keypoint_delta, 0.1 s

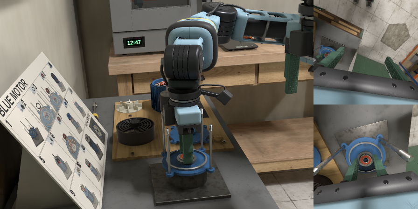R 42 404 729, 0 100 0, 10 0 -100, 38. L 248 228 579, 0 100 0, 29 0 -96, 110. Base. Camera 479, -2 36 93, 100 6 0

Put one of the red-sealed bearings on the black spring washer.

R500470500 L500500500
